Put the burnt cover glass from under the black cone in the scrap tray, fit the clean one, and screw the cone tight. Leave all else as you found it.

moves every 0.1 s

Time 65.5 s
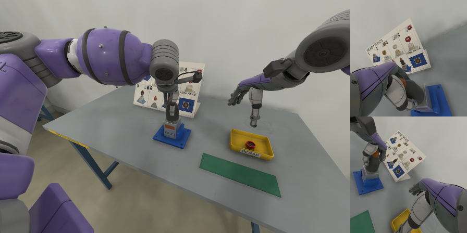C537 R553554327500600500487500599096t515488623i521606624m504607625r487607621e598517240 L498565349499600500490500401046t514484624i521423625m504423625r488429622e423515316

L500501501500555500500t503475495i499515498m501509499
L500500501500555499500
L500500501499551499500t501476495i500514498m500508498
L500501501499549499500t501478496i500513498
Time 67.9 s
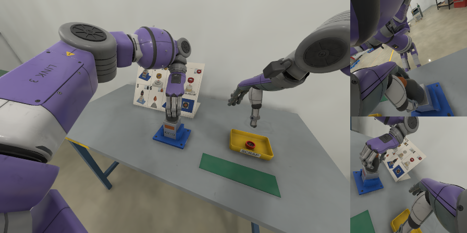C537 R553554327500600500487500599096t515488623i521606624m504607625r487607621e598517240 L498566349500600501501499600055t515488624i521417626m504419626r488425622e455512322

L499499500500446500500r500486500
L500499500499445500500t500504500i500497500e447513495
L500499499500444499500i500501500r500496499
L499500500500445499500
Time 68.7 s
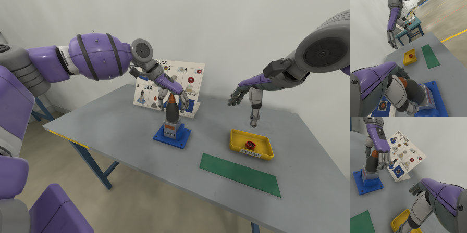C537 R553554327500600500487500599096t515488623i521606624m504607625r487607621e598517240 L498566349499600500401499489065t515493624i521413626m504414626r488412621e412520311

L500499499500452499500
L500500499500453499500e486510492
L501500499501454499500e495513499
L500500501501453500500
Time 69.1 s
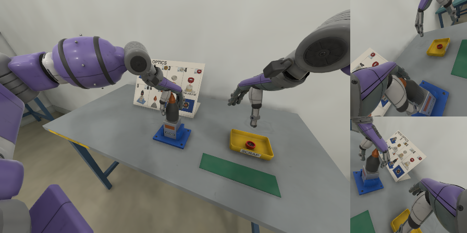C537 R553554327500600500487500599096t515488623i521606624m504607625r487607621e598517240 L498566349500600500424500435065t515493624i521413626m504414626r488412621e408523309

L500499501500450500500
L501500500500448500500
L501500500500446500500
L501500500500445501500
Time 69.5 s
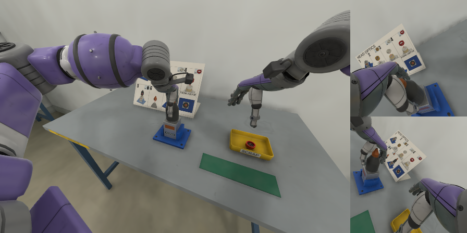C537 R553554327500600500487500599096t515488623i521606624m504607625r487607621e598517240 L498565349501600500492500400065t515493624i521413626m504414626r488412621e418519314

L500500500500444501500e550482518
L500501500500445501500e552481514
L500500500500445502500e550482510
L500500500499444502500e550482506
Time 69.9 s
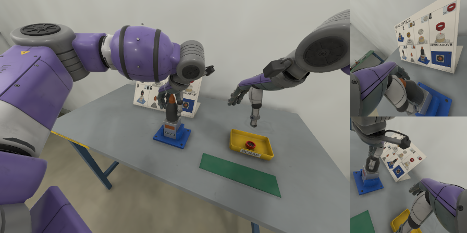C537 R553554327500600500487500599096t515488623i521606624m504607625r487607621e598517240 L498566349501600500567499426065t515493624i521413626m504414626r488412621e438512320

L500500500499445501500e546481501
L500499499500445501500t500498500m500502500r500502500e542483498
L500499499500446501500t500497500m500501500r500504500e537488497
L500499500500447501500t500489500i500505500m500503500r500506500e529496498
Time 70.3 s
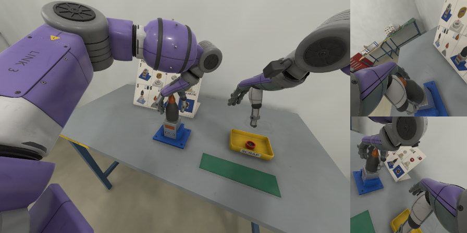C537 R553554327500600500487500599096t515488623i521606624m504607625r487607621e598517240 L498565349500600500600500498062t515491624i521413626m504415626r488415621e455505320

L500499500500463501500t500496500i500503500m500504500r500503500
L500500500500484500500t500496500i500507500m500509500r500505500
L500500500500496500500t500497500m500505500r500505500
Lm500506500r500505500
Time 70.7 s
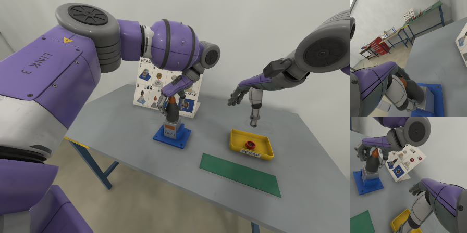C537 R553554327500600500487500599096t515488623i521606624m504607625r487607621e598517240 L498565349500600500597500523050t515486624i521420626m504421626r488421621e460506320

Lt500501500i500505500m500500499r500505500
Lt500492499i499506499m500504499r500505500
Lt501480497i499511498m501507498
Lt502471493i499516497m501509498
hold
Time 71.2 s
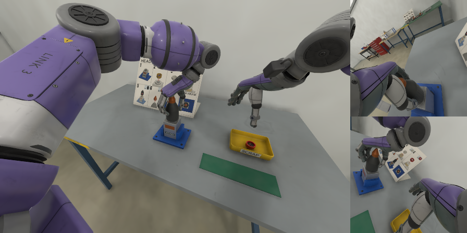C537 R553554327500600500487500599096t515488623i521606624m504607625r487607621e598517240 L498565349500600500597500522046t516483624i521422625m504422625r488427621e460506320

Lt502472493i500518497m500511498r500502500
L500500500500514500500
L500500500500536500500e487491497
L500500500500550500500
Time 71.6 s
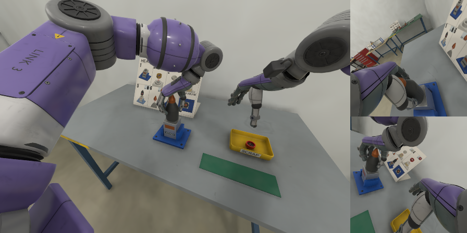C537 R553554327500600500487500599096t515488623i521606624m504607625r487607621e598517240 L498566349500600500599500488046t516483624i522422625m503422626r488429621e458504319

L499500500500555500500t501474494i499517497e469490495
L499500501500555500500
L500501501500555500500t501476494i499515497m501510497e455507497
L500501500499555500500t501477495i499514498m501509498e450522499
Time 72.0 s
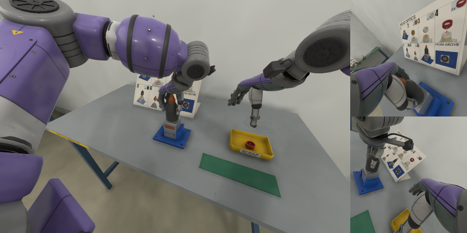C537 R553554327500600500487500599096t515488623i521606624m504607625r487607621e598517240 L498566349500600500559501419046t515483624i521422625m504423625r488429621e443503318

L500501500499555500500t501478496i500513498e447533498
L500501501500555499500e446537493
L499500501500555499500
L499500501500555500500t502477495m500508498
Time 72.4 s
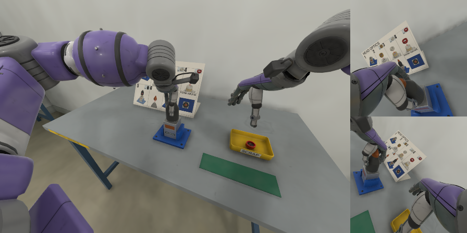C537 R553554327500600500487500599096t515488623i521606624m504607625r487607621e598517240 L498565349499600500481500402046t515484624i522423625m504423626r488429621e420516315

L500501501499555500500
L500501501499554499500
L500500501499551499500t501474494i499514497m501508498
L500500501499549499500t501473494m501509498
